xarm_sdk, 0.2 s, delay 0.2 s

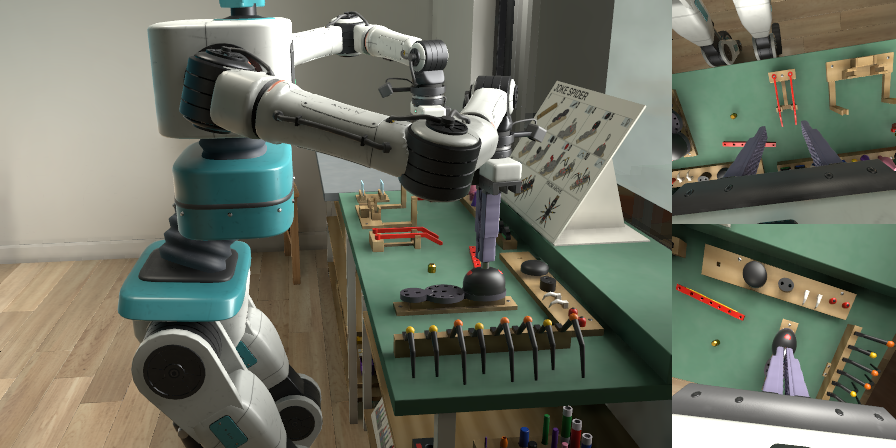R 454 -116 99, 0 0 -100, 16 -99 0, 4. L 410 192 138, 0 0 -100, -2 100 0, 64. Base. Camera 161 -1146 497, 4 95 -31, 100 -5 -2
right.set_servo_cartesian([454.2, -116.2, 98.6, -179.9, 0.1, 9.5])
right.set_gripper_position(28)
left.set_servo_cartesian([409.8, 192.2, 138.4, 179.9, 0.0, -178.9])
left.set_gripper_position(423)
base.move(0.0, 0.0, 0.0)

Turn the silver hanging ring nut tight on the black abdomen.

right.set_servo_cartesian([455.5, -116.3, 98.6, -179.6, -0.2, -44.9])
right.set_gripper_position(2)
left.set_servo_cartesian([410.0, 192.3, 138.3, 179.9, 0.0, -178.9])
